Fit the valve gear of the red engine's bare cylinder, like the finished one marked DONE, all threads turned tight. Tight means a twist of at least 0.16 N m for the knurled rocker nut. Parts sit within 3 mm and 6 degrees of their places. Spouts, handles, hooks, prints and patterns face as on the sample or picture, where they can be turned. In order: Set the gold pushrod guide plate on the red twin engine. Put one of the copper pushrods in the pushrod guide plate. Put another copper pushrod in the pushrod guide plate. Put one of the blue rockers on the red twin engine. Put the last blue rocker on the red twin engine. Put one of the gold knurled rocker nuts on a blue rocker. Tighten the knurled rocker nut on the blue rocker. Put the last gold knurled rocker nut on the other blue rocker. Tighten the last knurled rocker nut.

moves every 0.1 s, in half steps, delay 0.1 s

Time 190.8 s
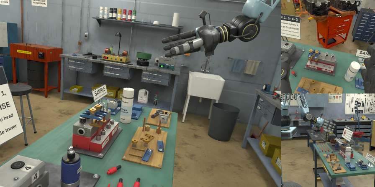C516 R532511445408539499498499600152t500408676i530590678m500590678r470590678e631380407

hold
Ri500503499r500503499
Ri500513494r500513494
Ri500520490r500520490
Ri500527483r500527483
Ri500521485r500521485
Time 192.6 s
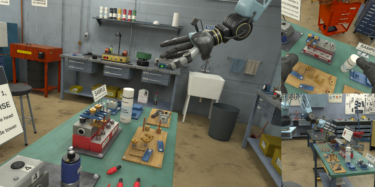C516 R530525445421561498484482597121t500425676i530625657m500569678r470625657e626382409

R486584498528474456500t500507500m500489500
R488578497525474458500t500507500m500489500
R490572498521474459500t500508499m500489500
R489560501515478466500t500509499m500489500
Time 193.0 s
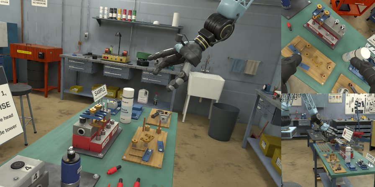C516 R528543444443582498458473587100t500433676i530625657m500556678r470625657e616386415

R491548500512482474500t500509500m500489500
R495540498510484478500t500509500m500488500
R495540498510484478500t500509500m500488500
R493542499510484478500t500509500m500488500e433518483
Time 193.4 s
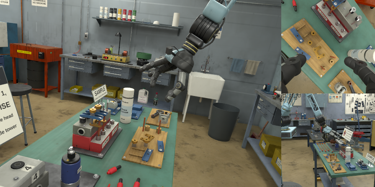C516 R526553445458590498443475578076t500443676i530625657m500542678r470625657e605390415

R493544499508482479500t500509500m500489500e430520482
R494540501506482480500t500510500m500489500e428524478
R495542498505482478500t500511500m500495500e426526475
R495542498507482477500t500512500m500495500e426528475
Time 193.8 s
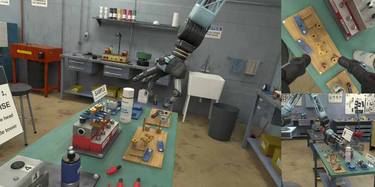C516 R525562445472596497429481568053t500454676i530625657m500530678r470625657e590395412

R491550500506478475500t500512500m500496500e419536478
R488560499505474469500t500512500e408550481
R491562500505474469500t500512500e409554480
R491552500503478474500t500507498i500497503m500487496r500497503e423550476
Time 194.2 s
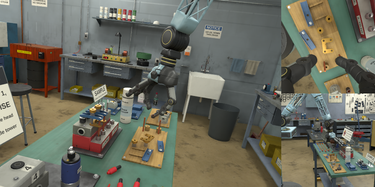C516 R524574445492600498416495554035t500467676i530625657m500526678r470625657e573404408

R496536500502484481500t500501500i500500501m500499500r500500501e444540480
R496522500501488488500t500502500e465526486
R497510499501494493500m500506502e481512493
R499504498i500501499r500501499e492504497
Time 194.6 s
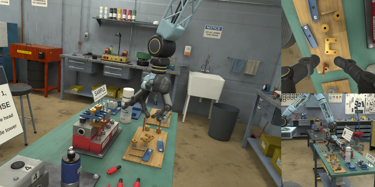C516 R523579445502600498411503546030t500470676i530624658m500524678r470624658e565410406

Re497500499
hold
Rm500499500
R501506502t500503500m500496500
R501518502t500504500m500495500
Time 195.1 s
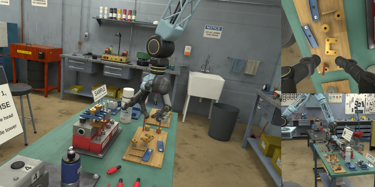C516 R523580444503600499411503546030t500472676i530623658m500525678r470623658e563411406

R501540502500498500500t500504500m500495500
R499558503501496502500t500504500m500495500
R498560501t500504500m500496500
R498544501503498501500t500504500
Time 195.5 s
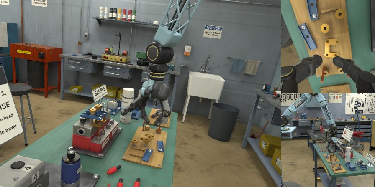C516 R523589445503600499411503545019t500477675i530623658m500519678r470623658e559418410

R500524500t500499500
Rt500504499i500500499m500491497r500500499
Rt500501500i500501498m500499500r500501498
Ri500502498m500498499r500502498
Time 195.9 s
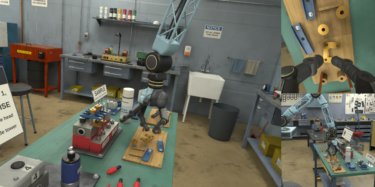C516 R523594445503600500410502544013t500478675i530623659m500515678r470623659e557420411

Rt500501501i500505496m500505502r500505496
R500504500m500503501
R500512500497500499500
R500522500
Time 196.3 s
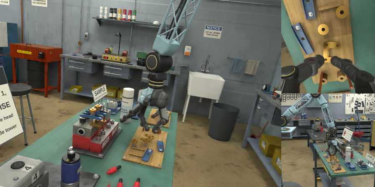C516 R523594445503600500410502544013t500480676i530624658m500516678r470624658e557421412

R500528500
R500526500
R500520500
R500512500
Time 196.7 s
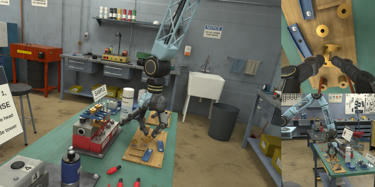C516 R523599445503600499410503544013t500481676i530625657m500517678r470625657e555424414

hold
hold
Rt500503500m500498500
Rt500505500m500495500
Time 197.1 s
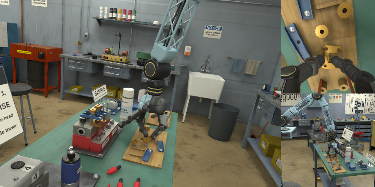C516 R523601445503600499410503544012t500481676i530625657m500517678r470625657e554425414

Rt500506500m500495500
Rt500506500m500495500
Rt500506500m500495500
Rt500501500m500499500
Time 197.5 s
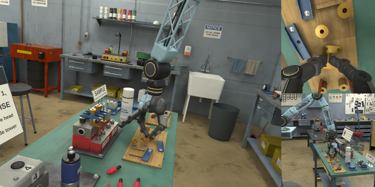C516 R523601445503600499410503544001t500487676i530625657m500511678r470625657e554425414

Rt500505497i500498502m500492496r500498502
Rt500510495i500494505m500484492r500494505
Rt500513494i500492506m500480490r500492506
Ri500493506r500493506
Rt500513494i500492506r500492506
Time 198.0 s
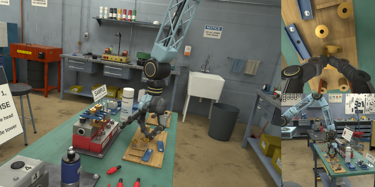C516 R523601445503600499410503544000t500488676i530619662m500509677r470619662e554425414

Ri500492506r500492506
Ri500492506r500492506
R500498500i500492505r500492505
R500488500500502500500
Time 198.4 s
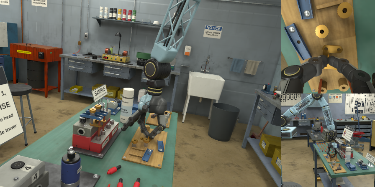C516 R523601445503600499410503544000t500489675i530611668m500509677r470611668e554425414

R500474500500504500500
R494458501500510500500i500496502r500496502
R487450500500520500500i500495503r500495502
R478454501503536501500
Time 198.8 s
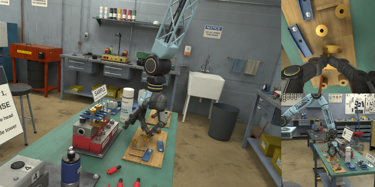C516 R522594445503600499413503549000t500489675i530603673m500509677r470603673e557420410

R472462502503548501500i500497502r500495502
R465468501502558499500i500499500r500495502e483496448
R461468502500564500500e478500444
R459468501501566502500e479502446
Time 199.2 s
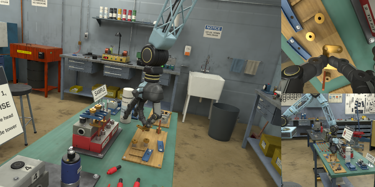C516 R517587445502600499433502574000t500489675i530599675m500509677r470597675e555418403

R459468501503566501500i500497501e481504449
R461470502503568501500e481506449
R461470501503568501500i500496501
R461470501501566502500
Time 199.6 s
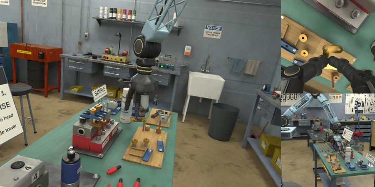C516 R508580446501600500476501597000t500489675i530597675m500509677r470595676e551419392

R460468503501566502500
R462468504501568502500
R461468502501568502500
R461470501500566500500
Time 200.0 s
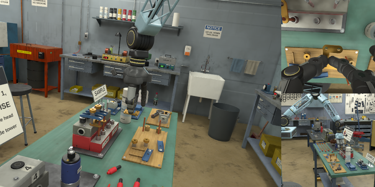C516 R500574446500600500526500596000t500489675i530594676m500509677r470595676e548421382

R459470501500566500500
R459470501501566502500
R461468502501568502500
R461470502499568503500e481522465
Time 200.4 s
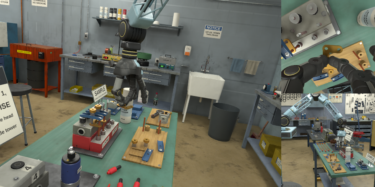C516 R490566446499600501574500568000t500489675i530594676m500509677r470595676e543426372

R460470503499566503500
R461470502499566503500
R461472502499566503500
R465478501499560503500
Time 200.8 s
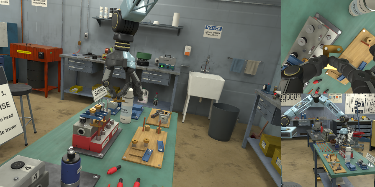C516 R483561447498600501595502530000t500489675i530594676m500509677r470595676e540429367

R470488501500554500500
R475500503500544500500
R481514502499532503500
R490520502499518503500
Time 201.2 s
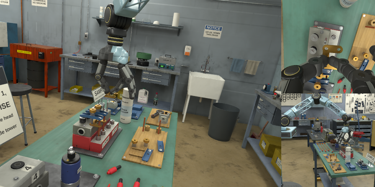C516 R476558447498600501599502490000t500489675i530594676m500509677r470595676e537435364

R496520502500508500500e489520496
R497512499
hold
hold
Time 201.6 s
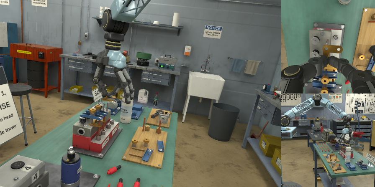C516 R474562447497600501598503481000t500489675i530594676m500509677r470595676e535438363

hold
hold
R503504501501500502500
R504506505500500504500
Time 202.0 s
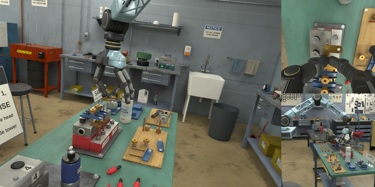C516 R474562447497600501598503481000t500489675i530594676m500509677r470595676e535438363

R504508505500502504500
R504508505500502504500
R503510501
R501510502
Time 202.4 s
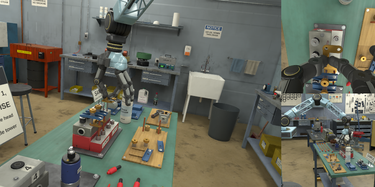C516 R475564448494600501598506480000t500489675i530594676m500509677r470595676e535438364

R501510502
R500510500
R500510500
R500510500
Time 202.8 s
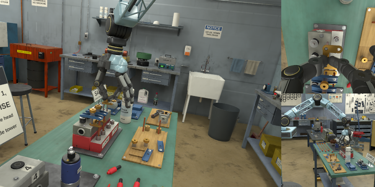C516 R475566448494600501598506480000t500489675i530594676m500509677r470595676e535438365

R500510500
R502510499
R500512500
R500512500
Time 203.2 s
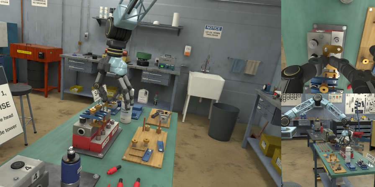C516 R475568448494600501598506480000t500489675i530594676m500509677r470595676e534440365

R500510500
R500508500
R500510500
R501510502
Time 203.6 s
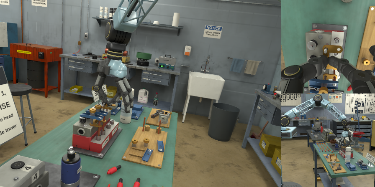C516 R475571448494600501598506480000t500489675i530594676m500509677r470595676e533441366

R501510502
R500510500
R500510500
R502510499
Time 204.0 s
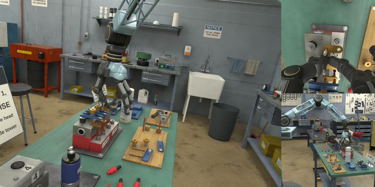C516 R475573448494600501598506480000t500489675i530594676m500509677r470595676e533442366

R502510499
R500512500
R500512500
R500510500
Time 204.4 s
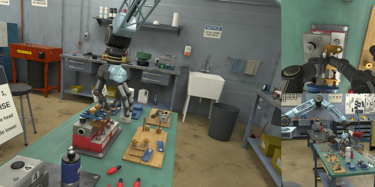C516 R475576448494600501598506480000t500489675i530594676m500509677r470595676e532443367

R500508500
R500508500t500509496m500487494
Rt500503499m500496499
Rt500499500m500501500
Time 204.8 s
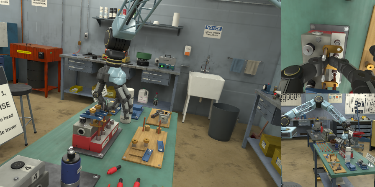C516 R475578448494600501598506480000t500489675i530594676m500509677r470595676e532445367

hold
R500500500t500499499m500500499
Rm500500499
Rt500496500i500502499m500503500r500502499
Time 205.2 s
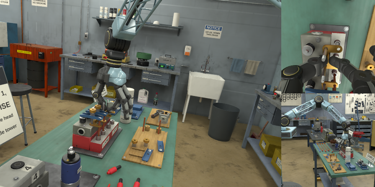C516 R475578448494600501598506480001t500487676i530594676m500511678r470595676e532444367

Rt500494500i500512494m500506500r500512494
Ri500516491r500517491
Ri500520488r500516490
Ri500517489r500515489
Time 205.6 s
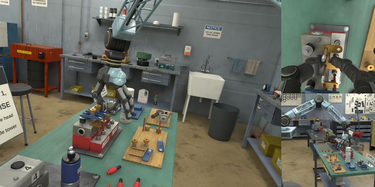C516 R475578448494600501598506480011t500482675i530607669m500516678r470608669e532445367

Ri500513491r500513491
Rt500500501i500507494r500508494
Ri500504497r500505496
hold
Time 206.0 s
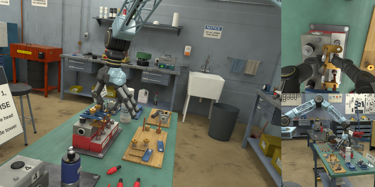C516 R475578448494600501598506480013t500481675i530622659m500517678r470622659e532445367

R500496500t500499500m500501501
R500486500r500501499
R502472499m500501500
R504454500503498501500t500499500e513476485
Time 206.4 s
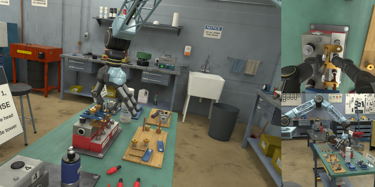C516 R475576448494600501598506480014t500480676i530625657m500518678r470624657e533443367

R510440502504494500500e519466480
R522434505508488503500e527450478
R536442512514480507500
R556466516524470509500
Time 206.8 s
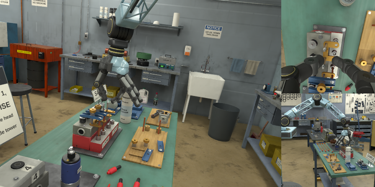C516 R477566449492600504599508485015t500480676i530624657m500518678r470624657e536436363

R567494517528464509500
R569516516529464506500
R566530518530466504500
R558534515528470503500
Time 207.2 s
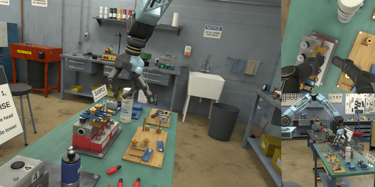C516 R491563453482596521598515515015t500480676i530624657m500518678r470624657e547420364

R540524510518480501500
R522512505511490499500
R512508501508494498500
R512508501506494499500
